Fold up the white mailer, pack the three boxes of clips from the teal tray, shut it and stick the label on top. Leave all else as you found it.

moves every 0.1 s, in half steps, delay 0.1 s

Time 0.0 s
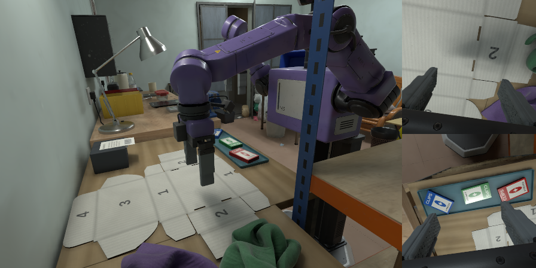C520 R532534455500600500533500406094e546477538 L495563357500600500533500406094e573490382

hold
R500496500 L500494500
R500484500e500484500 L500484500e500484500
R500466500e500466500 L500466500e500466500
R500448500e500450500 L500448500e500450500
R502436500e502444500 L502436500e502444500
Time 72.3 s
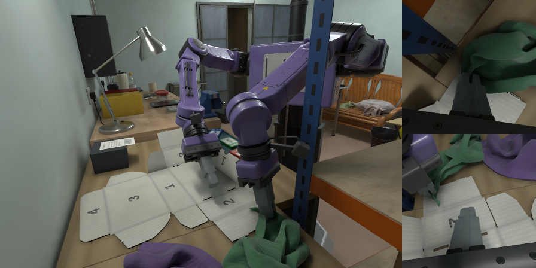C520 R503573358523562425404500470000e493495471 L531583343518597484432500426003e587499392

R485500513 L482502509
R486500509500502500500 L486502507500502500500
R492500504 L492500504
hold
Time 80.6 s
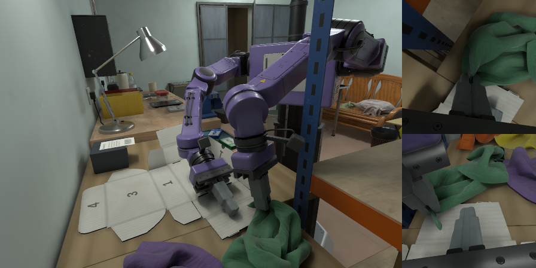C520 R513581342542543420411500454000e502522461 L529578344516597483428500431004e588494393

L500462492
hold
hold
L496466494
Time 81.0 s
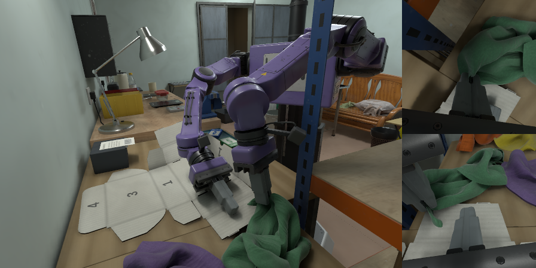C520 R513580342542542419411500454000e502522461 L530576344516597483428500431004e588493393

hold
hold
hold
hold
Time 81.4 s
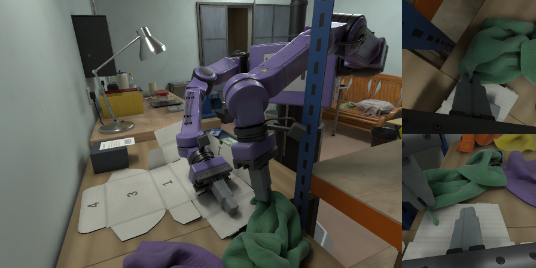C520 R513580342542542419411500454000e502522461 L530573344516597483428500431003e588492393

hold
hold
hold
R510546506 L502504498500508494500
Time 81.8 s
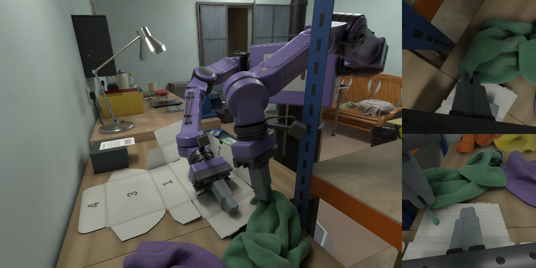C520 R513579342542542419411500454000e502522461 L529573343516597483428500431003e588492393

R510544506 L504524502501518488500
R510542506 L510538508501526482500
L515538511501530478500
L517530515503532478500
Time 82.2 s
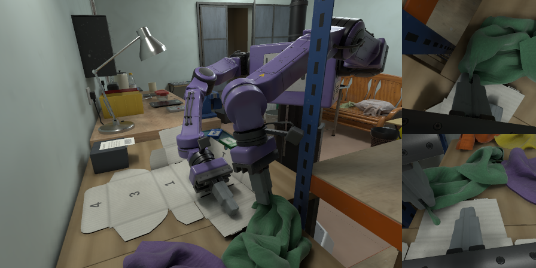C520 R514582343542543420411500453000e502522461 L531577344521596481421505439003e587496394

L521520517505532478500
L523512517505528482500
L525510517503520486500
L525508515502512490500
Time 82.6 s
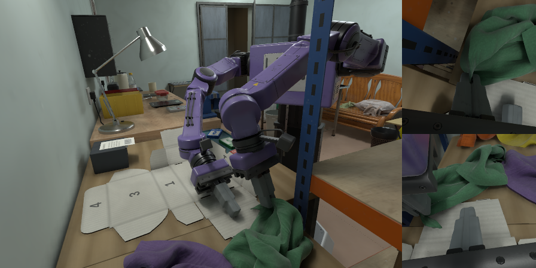C520 R514582343542544421412500453000e503522461 L535580347528593478412516455004e586494395

L523508515
L519500511
L512490505
L506476498
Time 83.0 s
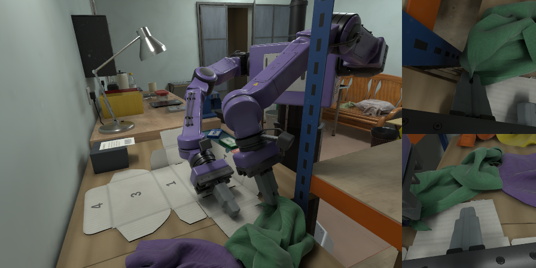C520 R514582343542544421412500453000e503522461 L537580349529593477411517457004e587490395

L500466496
L496474494
hold
L498496496
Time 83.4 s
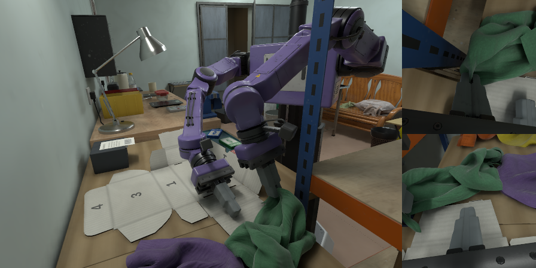C520 R514582343542544421412500453000e503522461 L537575349530593478411519457003e588488396

hold
hold
R502510502 L498502490492500502500
R504502502 L497504484486500505500
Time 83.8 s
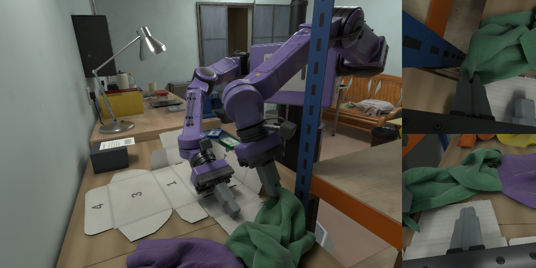C520 R514582343542544421412500453000e502522461 L537575349530593477411518457003e588488396

R518498505504496502500 L499506480480498505500
R532498509502492502500 L499504480478498505500
R530502509 L501504488484498505500
R516510505
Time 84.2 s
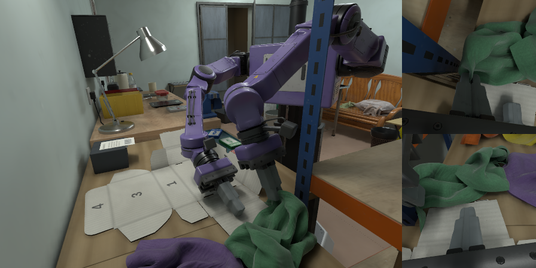C520 R518582344544546423413500450000e502520461 L537576345527590466411510455003e587486398

R504518502 L500492500
R500524500 L500484500
R500526502 L500478498
L502492496
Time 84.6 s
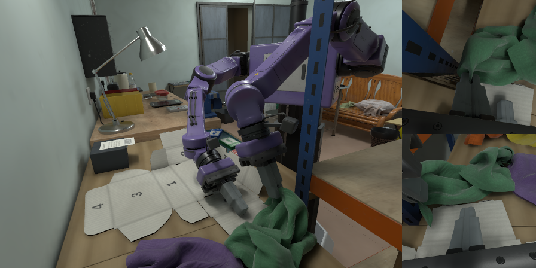C520 R519582344544544422413500450000e502522461 L537573346527590465411509454003e587484399

L500494494
L498492494
L496482494
L498482496
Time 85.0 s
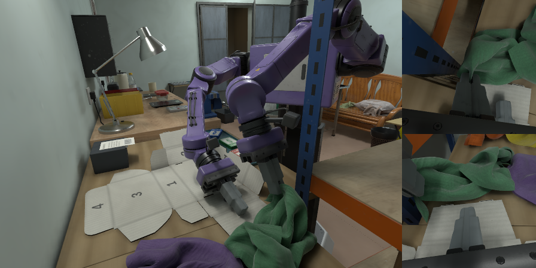C520 R519582344544544422413499450000e502522461 L537571345527590465411509454003e588482399

L498488496
hold
hold
hold
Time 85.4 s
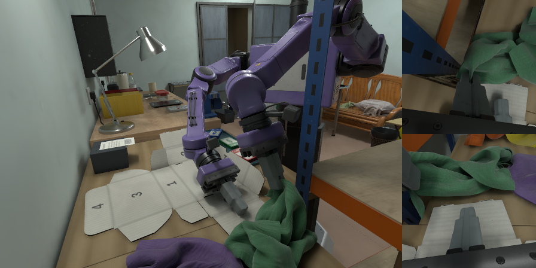C520 R519582344544544422413499450000e502522461 L538569345527590465411509454003e588481399

hold
hold
L498504496
L500504496
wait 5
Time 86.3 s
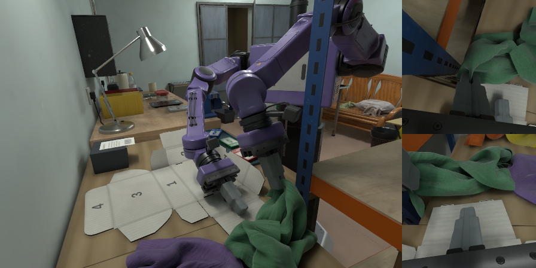C520 R519582344544544422413499450000e502522461 L538569345527590465411509454003e588481399

hold
hold
hold
R491506516506498502500
R478486535506496504500
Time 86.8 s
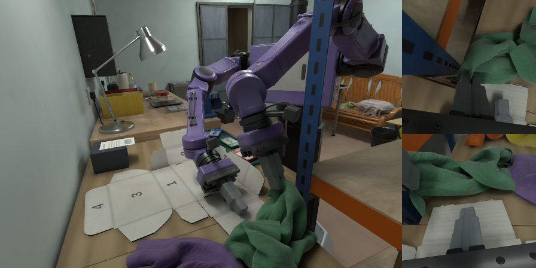C520 R519582345545544422413500450000e501521462 L538569345527590465411509454003e589481399

R463462560507484514500
R457440576507468526500 L496502496498502500500
R458436588508448540500 L489504482490512500500
R458444590510436550500 L478510463480522499500
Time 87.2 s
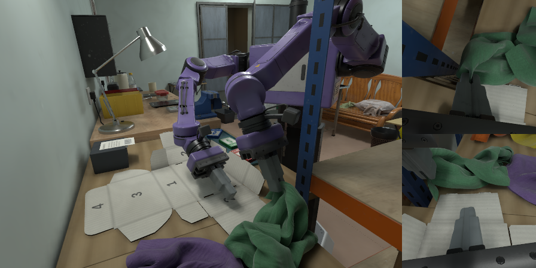C520 R512575356550553431423491437000e493508469 L537569344526589464411508456003e588482399

R456454586510430554500 L469518443472530499500e486530497
R454458584510428556500 L465526435468532499500e490536490
R452458586510428556500 L467532437470532501500e491538486
R450458590511428558540 L476538445474528501500e493540486
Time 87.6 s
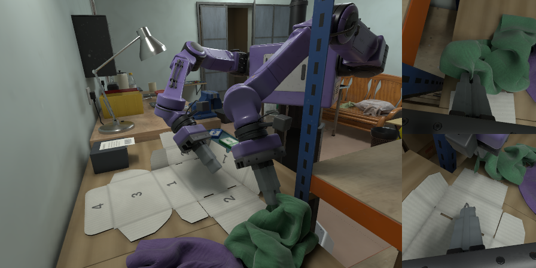C520 R504567371553573456461476411000e493496471 L531573334519582446404503471003e586488398

R448460596511428558540 L482540449476526501500e493540488
R446464598510428556540 L486540453480522499500
R445472603510428556540e502438534 L486534453484518499500
R443474605510428556540 L484524457488514501500
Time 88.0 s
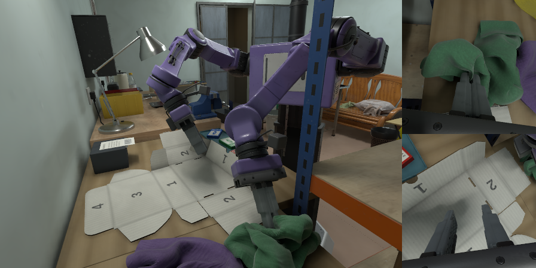C520 R496561387538590480509475404069e494484475 L528580325511574434401501484003e585495396

R441478609510428556500 L482516457490510500500
R441476607510430556500 L482508461492508500500
R444480599510434552500 L487504475
R452482582510444544500e506450550 L493504486
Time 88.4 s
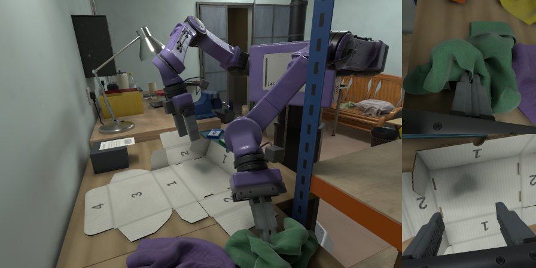C520 R486557405511599496553490416080e495472484 L525581319508571430401500489003e584502395

R468488553507464530500e502470534
Re501486518
R494498506502494504500
hold
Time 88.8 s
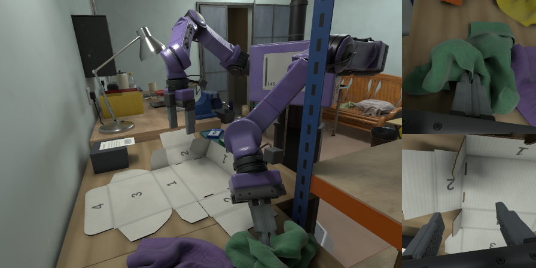C520 R482555412499600500567500425080e495469489 L525582318508571430401500490003e584503395

hold
L500500500
hold
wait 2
L500502500500500500527
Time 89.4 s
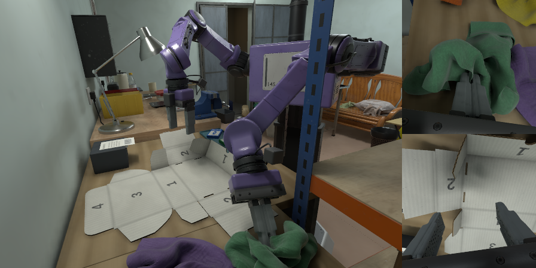C520 R482555412499600500567500426080e495469489 L525581318508571430401500489003e584503395

hold
hold
hold
hold
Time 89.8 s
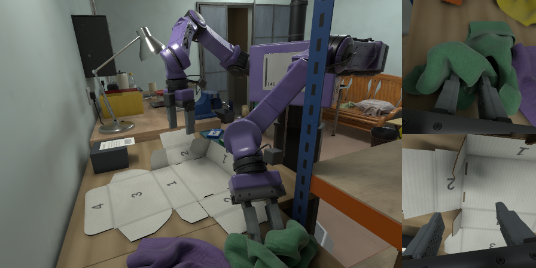C520 R482555412499600500567500426080e495469489 L525582318508571430401500490030e584503395

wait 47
L500498500
L500490504
L501476512
L499462520
L499450526
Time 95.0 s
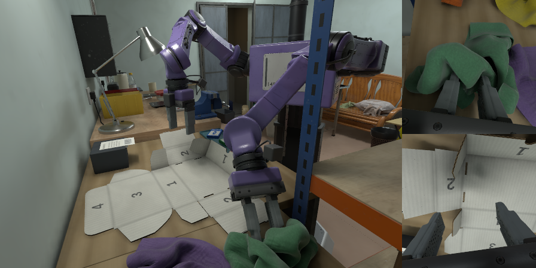C520 R482555412499600500567500426080e495469489 L525578320508571430401500490030e584499396

L497450526
L497454524
L499470516500500500500
L500484508
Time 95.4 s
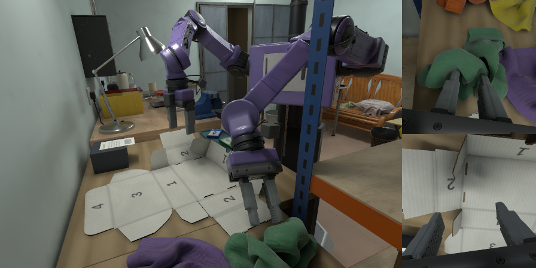C520 R482555412499600500567500426080e495469489 L524571324507571430401500490030e585491398

hold
hold
hold
hold
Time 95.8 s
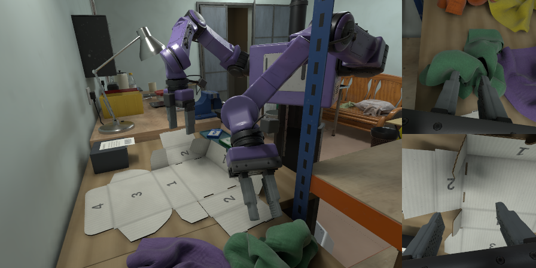C520 R482555412499600500567500426080e495469489 L524570324507571430401500490030e585490399

L500498502
L502496504
hold
hold
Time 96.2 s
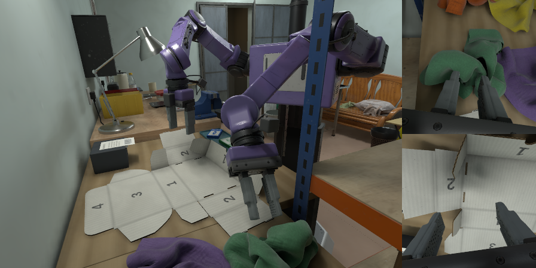C520 R482555412499600500567500426080e495469489 L525570325507571430401500490030e585490399

hold
hold
L501488524506498508500e516472493
L500476552515496515500e528444495
L500460588525494525500e542414500
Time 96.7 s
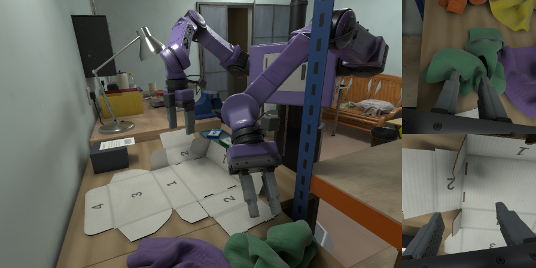C520 R482555412500600500567500426080e495469489 L525568328505573432401497489030e587486398

L501452612531492531500e550402510
L502452630536492534500
L504460636538490536520
L508474638540490536500
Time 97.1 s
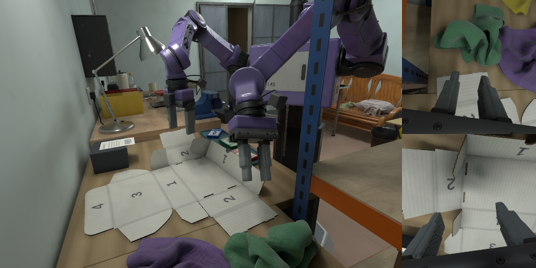C520 R482555412499600500567500426080e495469489 L525560349493584447404480482034e596469401

L510488638540490534500
L514502638540492534500
L514512636538492534500
L516518633538492534500
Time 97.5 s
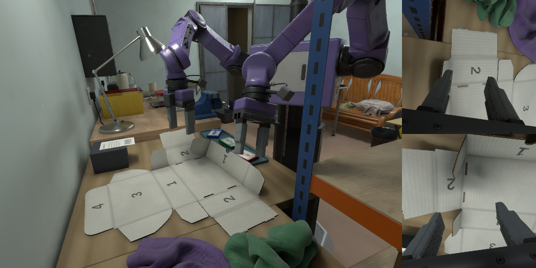C520 R482555412499600500567500426080e495469489 L527559372476591466411466471050e605458404

L514522626535492530500
L504534594527494523500
L493546556519496515500
L489540525
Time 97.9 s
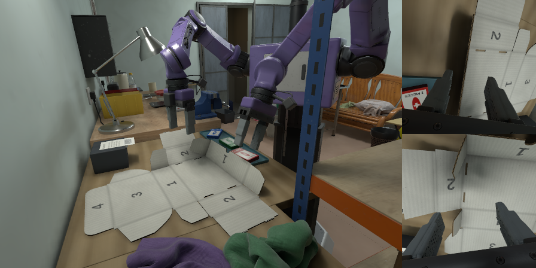C520 R482555412499600500567500426080e495469489 L528566390463591481418458461050e607455408

L494524508
hold
hold
hold
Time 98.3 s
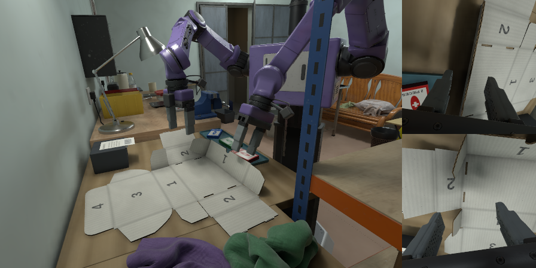C520 R482555412499600500567500426080e495469489 L527568390462591482418458460050e605456408

hold
R502500498 L502502498 B500500499
R502500496 L502500496500498500500 B500500497
R504500494500498502500 L504500496 B500500494
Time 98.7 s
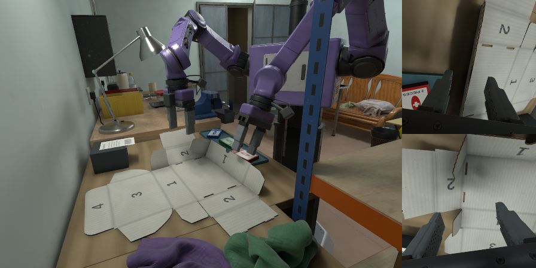C520 R482555412499600500567500425080e495469489 L527568390462591482418458461050e605456408

R506500494 L506498496 B500500491
R506500492 L508500496500498500500 B500500489
R509500488500496500500 L512500491 B500500488
R511500481 L515500487500496500500 B500500486
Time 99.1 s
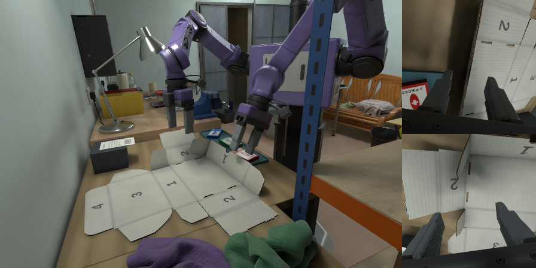C520 R480555415499600500565501424080e496469491 L526568392462591482418458462050e603455408

R515500475500494500500 L519500485500494500500 B500500484
R517500473500494500500 L521500483500492500500 B500500482
R519500469500492500500 L523500481500492500500 B500500480
R521500467500492500500 L527500479500492500500 B500500479
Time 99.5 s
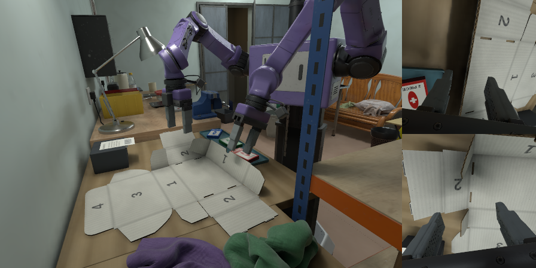C520 R479555417499600500564501423080e497470492 L524568393461591483417458463050e600454409

R524500461500492500500 L531500475500492500500 B500500478
R526500457498490500500 L535500472500490500500 B500500477
R528500455498490500500 L535498470500490500500 B500500476
R530500453500488500500 L537500470500488500500 B500500476
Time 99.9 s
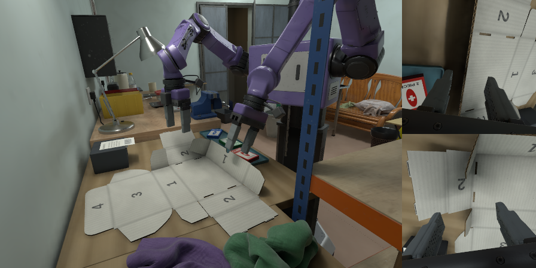C520 R478555418499600500563501423080e500471494 L523568394461591483417458464050e597452410

R530500453500490500500e510518464 L537498470500488500500 B500500476
R532500451500488500500 L541500468500488500500 B500500476
R530500451500488500500 L541500466500490500500 B500500476
R530498449500488500500 L541500466500490500500 B500500477
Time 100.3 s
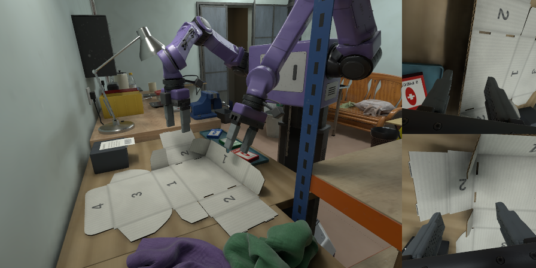C520 R478555418499600500563501423080e502475495 L523568394461591484417458464050e594450412

R530500449498488500500 L539500468500488500500 B500500477
R532500449498490500500 L539500468500488500500 B500500478
R530500453500490500500 L539500468498488500500 B500500479
R528500455500490500500 L537500470498490500500 B500500480
